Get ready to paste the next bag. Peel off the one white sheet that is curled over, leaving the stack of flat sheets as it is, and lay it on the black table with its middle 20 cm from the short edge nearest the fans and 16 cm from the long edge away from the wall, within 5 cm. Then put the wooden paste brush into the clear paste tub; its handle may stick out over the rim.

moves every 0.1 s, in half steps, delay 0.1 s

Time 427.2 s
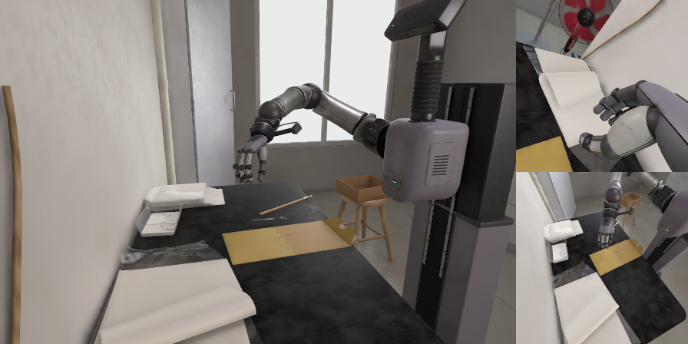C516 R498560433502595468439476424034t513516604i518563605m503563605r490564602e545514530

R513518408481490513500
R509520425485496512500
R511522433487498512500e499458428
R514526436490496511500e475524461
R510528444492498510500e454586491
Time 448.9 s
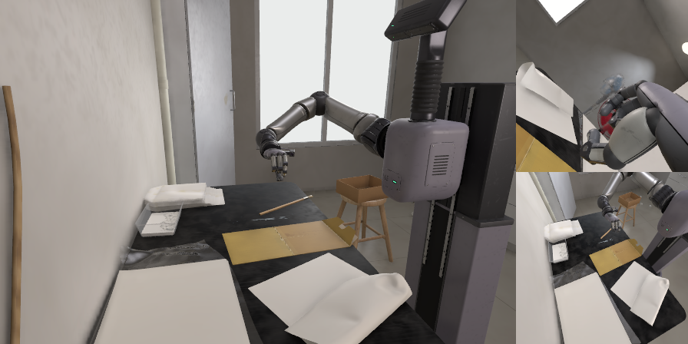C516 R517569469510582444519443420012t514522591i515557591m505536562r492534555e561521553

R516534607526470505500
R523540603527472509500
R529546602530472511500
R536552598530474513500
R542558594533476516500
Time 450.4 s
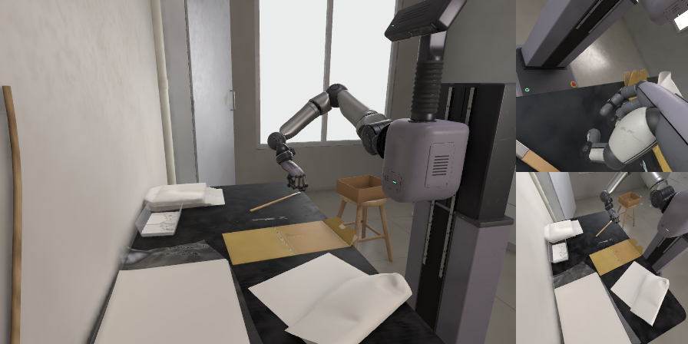C516 R536599524500600500563500422012t514522591i515557591m505536562r492534555e577515559

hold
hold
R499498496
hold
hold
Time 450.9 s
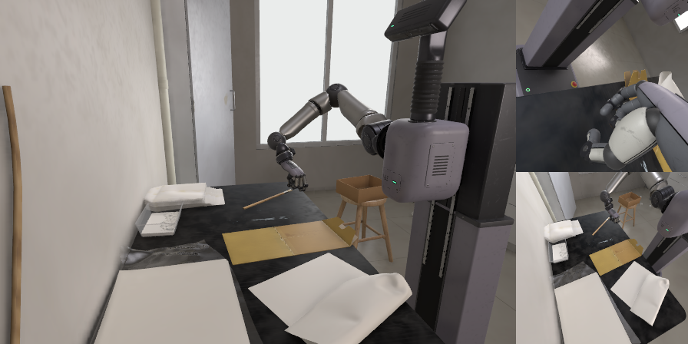C516 R536599524500600500563500422012t514522591i515557591m505536562r492534555e577515559

hold
R478498520500496500500e481496491
R457498542500494500500e467500486
R443500559500490500500
R440500562500490500500
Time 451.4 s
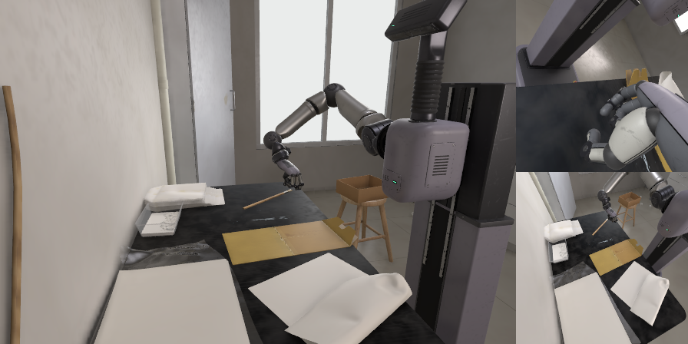C516 R530599530500600500565500424012t514522591i515557591m505536562r492534555e572515557

R440500562500490500500
R443498557501490502500e461532494
R460498537e472526497
hold
R497498505
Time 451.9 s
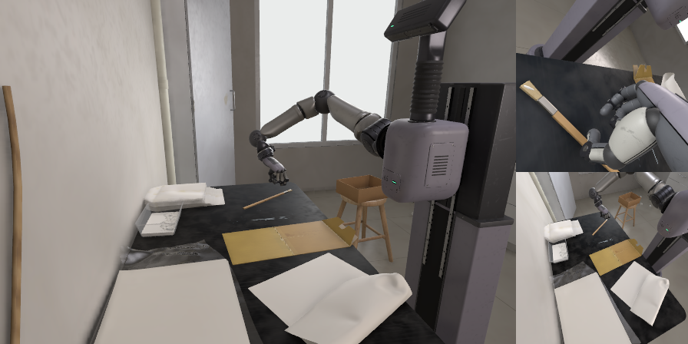C516 R519599541500600499570499429012t514522591i515557591m505536562r492534555e565521556

hold
hold
hold
hold
R498526494
R497548490
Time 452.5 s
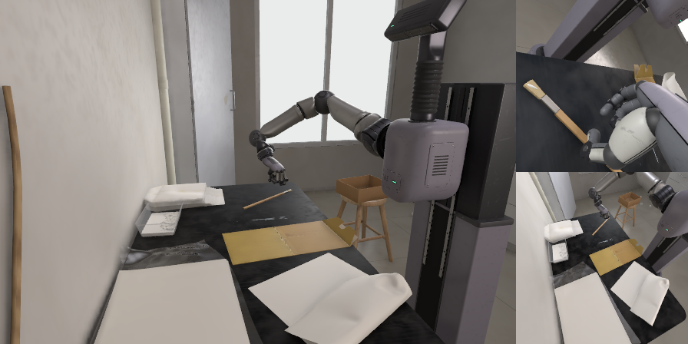C516 R519600541500600500570500429012t514522591i515557591m505536562r492534555e565521556

R498556492
R499544496
R501534498
R501528498
R499518498
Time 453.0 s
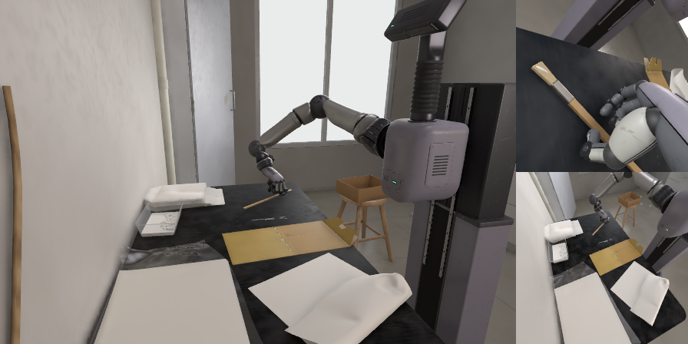C516 R519610540500600500570500429012t514522591i515557591m505536562r492534555e561525555

hold
hold
hold
Rt500505500i500496501
hold
Ri500496501
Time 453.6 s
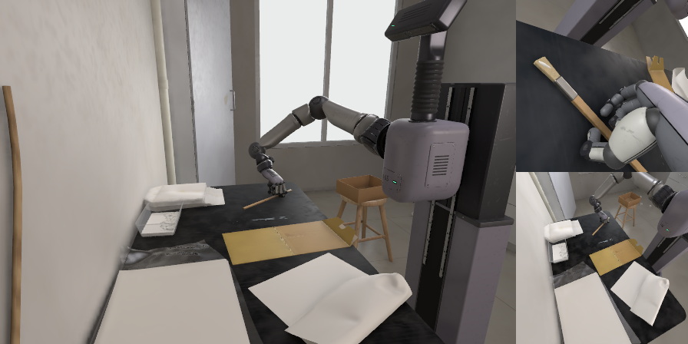C516 R519611540500600499570500429007t514525590i515554591m505536562r492534555e561526555

Ri500496501
Ri500496501
Rt500501500i500496501
Rt500502500i500496500
Rt500503500i500496500
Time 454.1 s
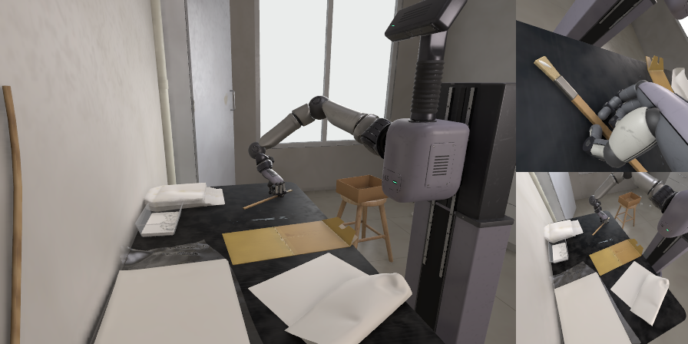C516 R519611540500600499570500429002t514528590i515549591m505536562r492534555e560526555

Rt500504500i500498501
Rt500501499i500499499
Rt501503498i501497498m500500498r500500498
Rt501505497i501495497m500500497
R502498499r500500497
R502488499i501494498m500500497
R502474499r500500498
